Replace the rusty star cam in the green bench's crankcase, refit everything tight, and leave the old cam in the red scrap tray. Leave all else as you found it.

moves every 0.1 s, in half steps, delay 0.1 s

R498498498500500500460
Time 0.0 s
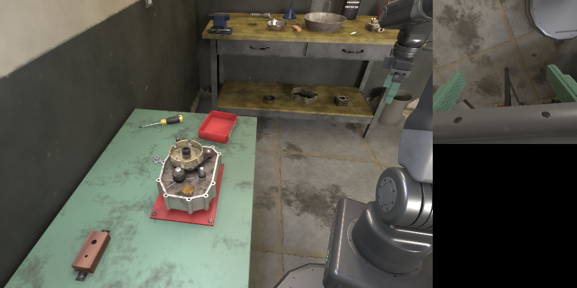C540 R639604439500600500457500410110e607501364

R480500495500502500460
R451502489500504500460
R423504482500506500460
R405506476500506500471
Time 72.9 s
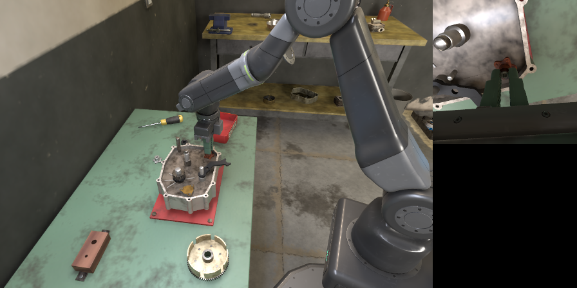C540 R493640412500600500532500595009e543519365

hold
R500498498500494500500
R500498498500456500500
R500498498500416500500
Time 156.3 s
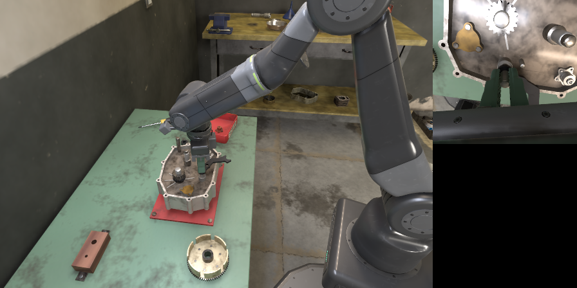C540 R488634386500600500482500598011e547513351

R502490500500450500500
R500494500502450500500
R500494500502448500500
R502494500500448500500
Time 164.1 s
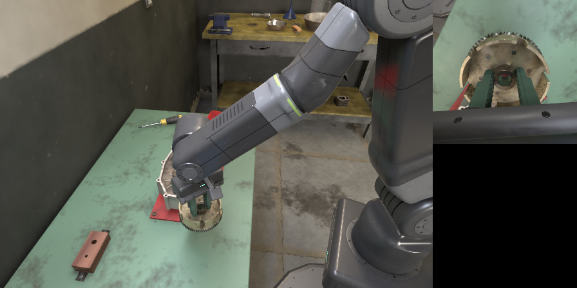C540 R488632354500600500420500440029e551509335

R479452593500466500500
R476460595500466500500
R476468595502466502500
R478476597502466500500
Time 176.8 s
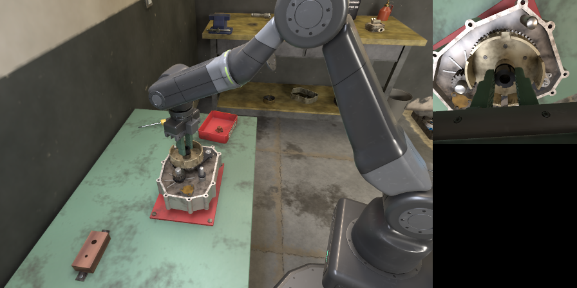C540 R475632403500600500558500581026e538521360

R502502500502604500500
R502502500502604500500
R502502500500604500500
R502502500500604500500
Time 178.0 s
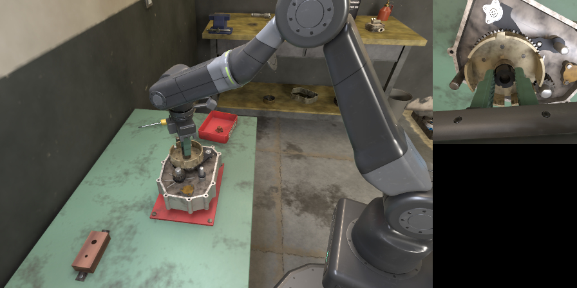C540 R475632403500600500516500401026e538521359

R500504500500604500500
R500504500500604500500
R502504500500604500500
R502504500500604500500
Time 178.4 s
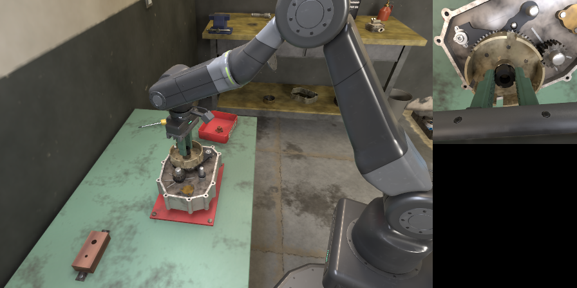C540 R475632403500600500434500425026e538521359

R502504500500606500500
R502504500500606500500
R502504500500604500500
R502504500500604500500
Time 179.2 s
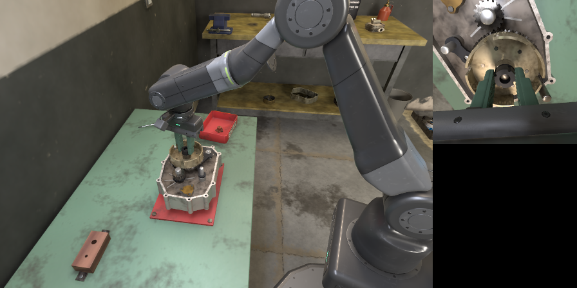C540 R475632403500600500420500560026e538521359

R502504500500604500500
R502504500500606500500
R502504500500606500500
R502504500500598500500
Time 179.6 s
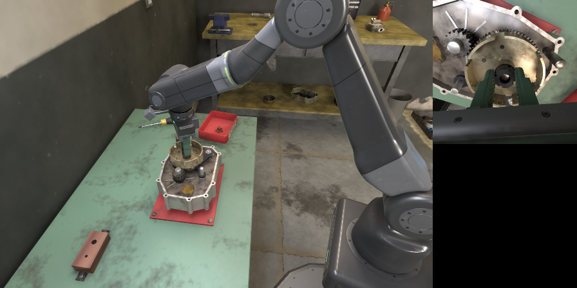C540 R475632403500600500487500599026e538521360

R502504500500560500500
hold
R502504500500504500500
hold
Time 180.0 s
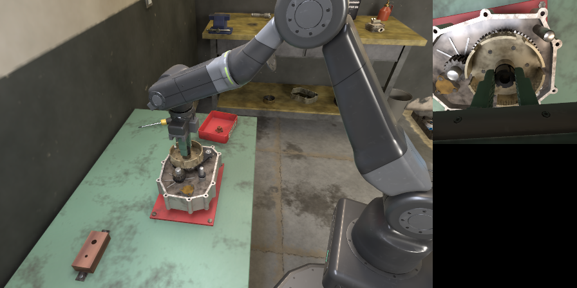C540 R475632403500600500523500597026e538521360

hold
R502504500500500500510
R502504500500500500509
hold
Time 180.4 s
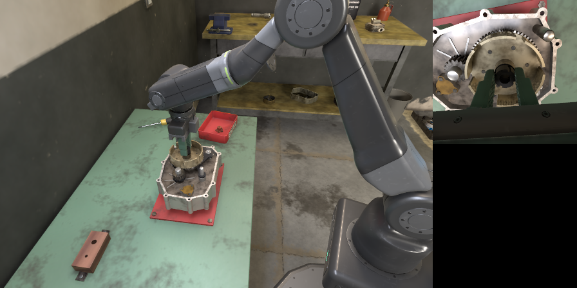C540 R475632403500600500523500597036e538521360

hold
R502496498500494500500
R502494498500456500500
R502494498500416502500
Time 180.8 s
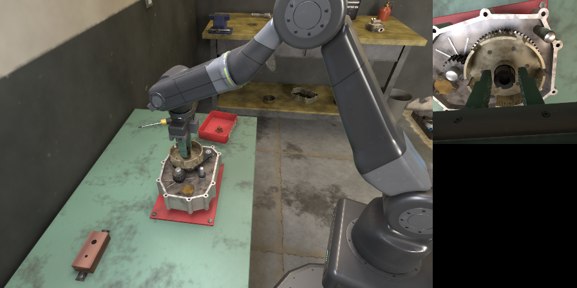C540 R475633403500600500509500600035e538521360

R502496500500400502500
R502496500500398500500
R502498500500396500500
R502498498500396500500
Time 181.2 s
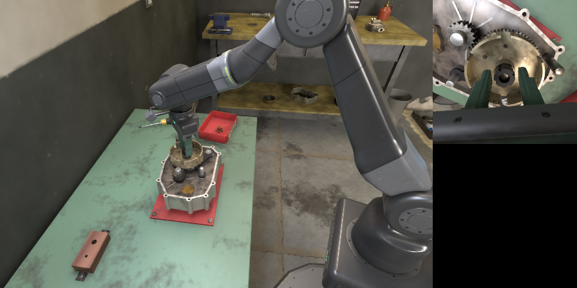C540 R475632403500600500429500570035e538521360

R502498498500398500500
R502498498500398500500
R502500500500396500500
R502500500500396500500
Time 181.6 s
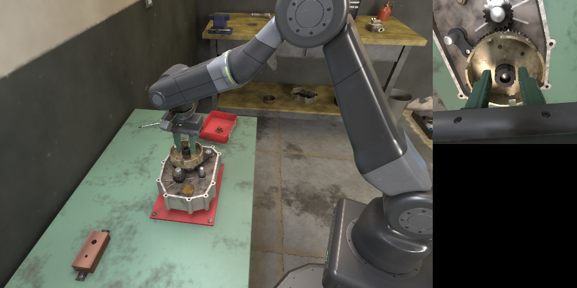C540 R475632403500600500400500508035e538521359

R500498500500398500500
R500498498500398500500
R502498498500396500500
R502500500500396500500
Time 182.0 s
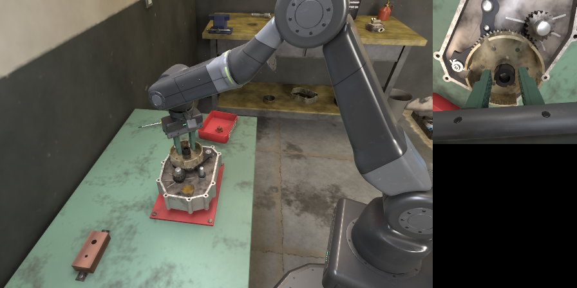C540 R475632403500600500431500428035e538521359

R502498500500396500500
R502498500500398500500
R502498498500398500500
R502500498500396500500
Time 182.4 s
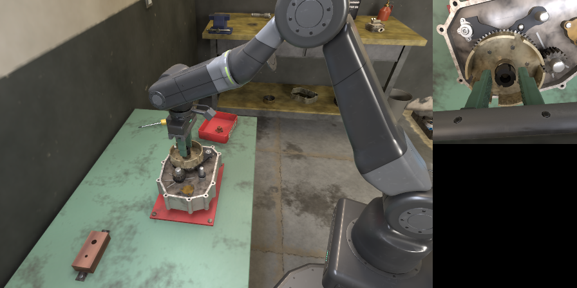C540 R475632403500600500493500400035e538521359

R502500498500396500500
R502498500500398500500
R502498500500398500500
R502498500500396500500
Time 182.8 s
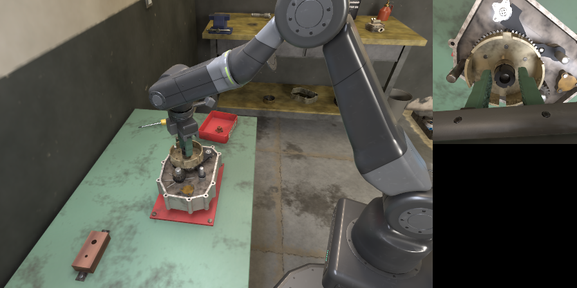C540 R475632403500600500566500425035e538521359

R500498498500396500500
R500498498500396500500
R502500500500396500500
R502500500500398500500
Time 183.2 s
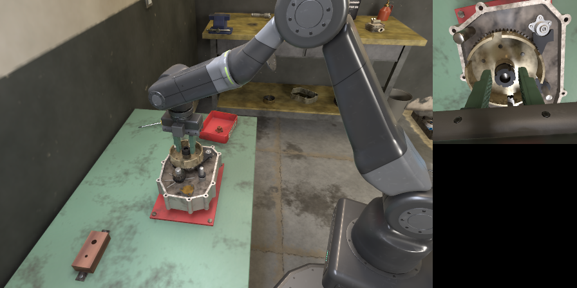C540 R475632403500600500600500495035e538521359

R502498500500398500500
R502498498500396502500
R502498498500396502500
R502498500500404500500
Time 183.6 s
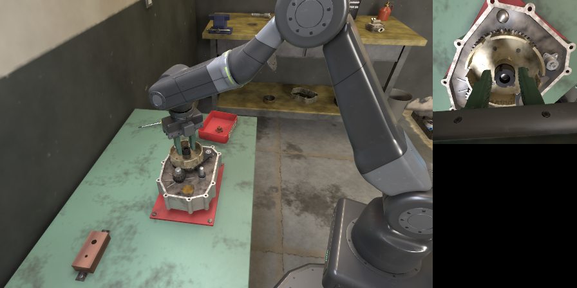C540 R475632403500600500573500568035e538521359

R502498500500442500500
R502500500500480500500
hold
R500498498500500500465
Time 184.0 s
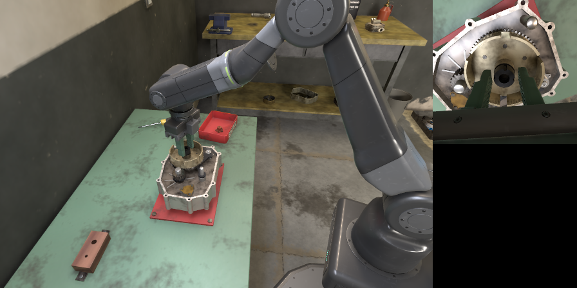C540 R475632403500600500553500585035e538521359

hold
hold
hold
hold
hold
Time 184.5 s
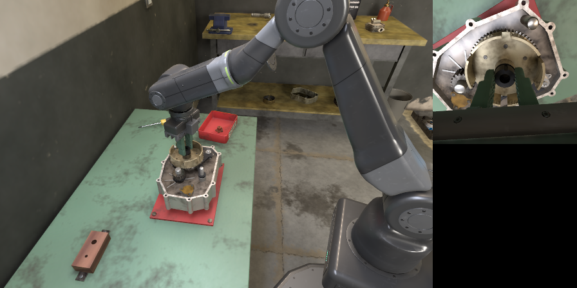C540 R475632403500600500553500585026e538521359

R502498500500508500500
R502498500500544500500
R502500500500584500500
R502500500500600500500
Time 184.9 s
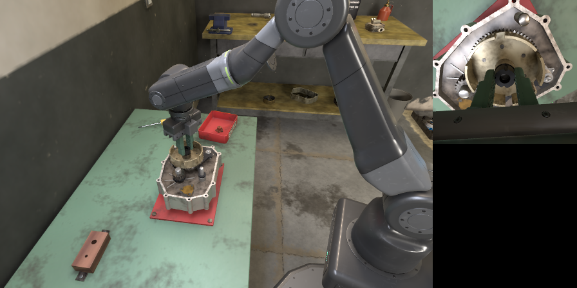C540 R475632403500600500578500563026e538521359

R502500500500602500500
R502500498500604500500
R502500498500604500500
R502500498500604500500
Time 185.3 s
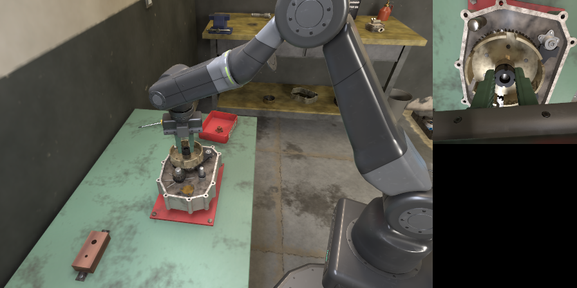C540 R475632403500600500598500479026e538521359

R502500500500604500500
R502500500500602500500
R502500500500602500500
R502500500500604500500
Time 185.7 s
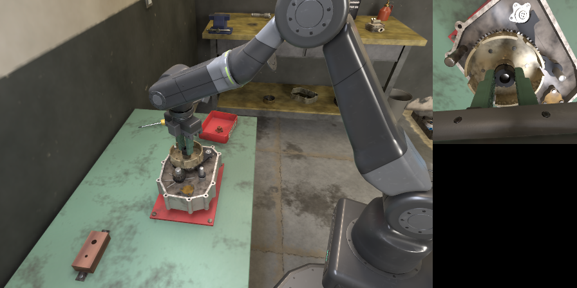C540 R475632403500600500562500421026e538521359

R502500500500604500500
R502500500500602500500
R502500500500602500500
R502500500500604500500
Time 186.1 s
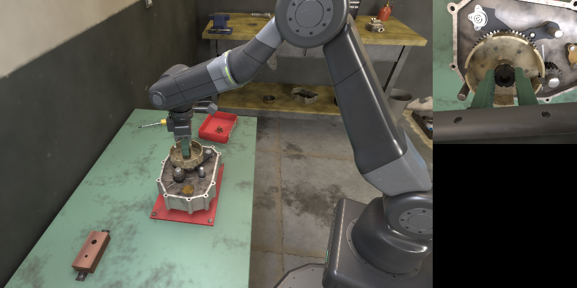C540 R475632403500600500487500401026e538521359

R502500500500604500500
R502500500500604500500
R502500500500604500500
R502500500500602500500
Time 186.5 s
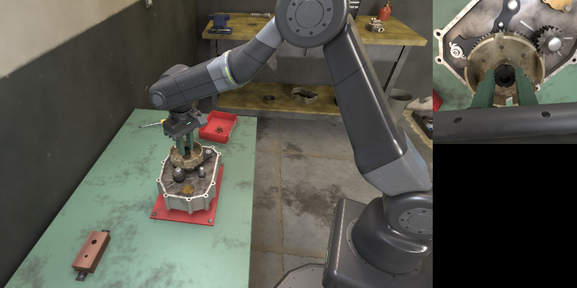C540 R475632403500600500420500440026e538521359

R502500500500602500500
R502500500500604500500
R502500500500604500500
R502500500500602500500
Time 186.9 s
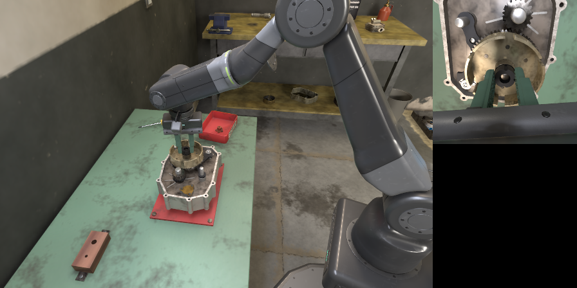C540 R475632403500600500403500524026e538521359

R502500500500602500500
R502500500500604498500
R502500500500604498500
R502500500500604500500
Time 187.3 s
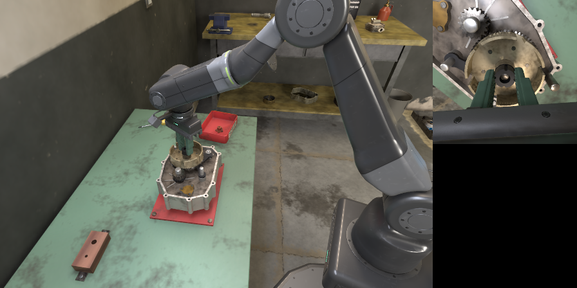C540 R475632403500600500441500581026e538521359

R502500500500604500500
R502500500500602500500
R502500500500596500500
R502500500500560500500
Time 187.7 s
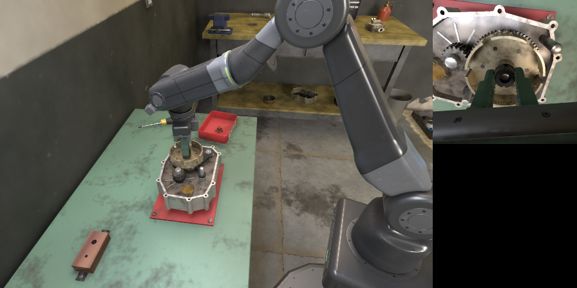C540 R475632403500600500519500598026e538521359

hold
hold
R502500500500500500500
R502500500500500500510
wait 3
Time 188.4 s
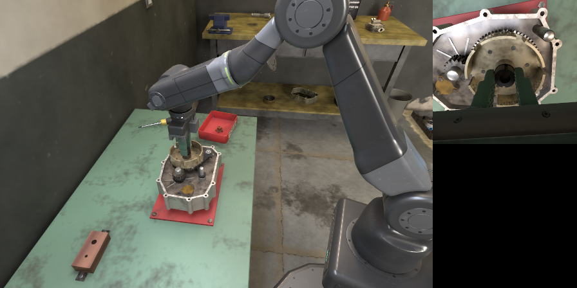C540 R475632403500600500523500597026e538521359

hold
hold
R502498498500494500500
R502498498500456500500
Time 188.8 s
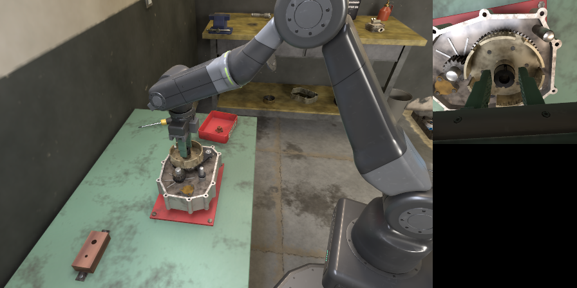C540 R475632403500600500522500598036e538521359

R502498498500416500500
R502498500500400500500
R502498500500398500500
R502498500500398500500
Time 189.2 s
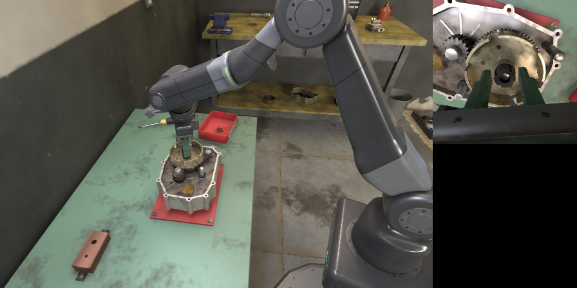C540 R475632403500600500461500592036e538521359

R500498498500396500500
R500498498498396500500
R502498500498398500500
R502500500500398500500
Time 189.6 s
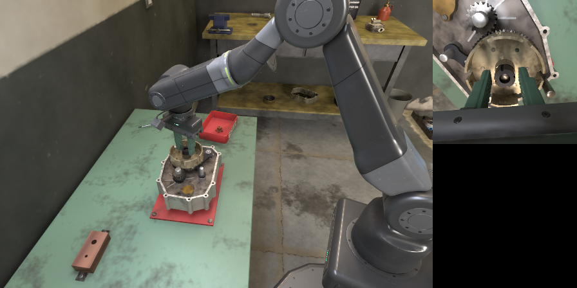C540 R475632403500600500404500528036e538521360

R502500498500396500500
R502498498500396500500
R502498500500396500500
R502498500500398500500
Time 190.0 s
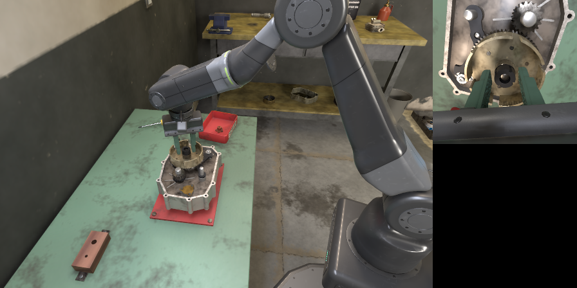C540 R475632403500600500413500450036e538521359

R502498500500398500500
R502498498500396500500
R502500498500396500500
R500500500500398500500
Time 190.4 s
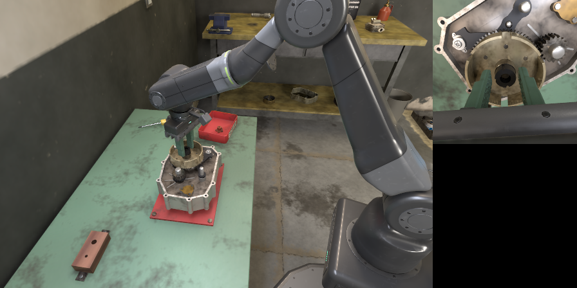C540 R475632403500600500465500406036e538521359

R502498500500398500500
R502498498500396500500
R502498498500396500500
R502498500500398500500
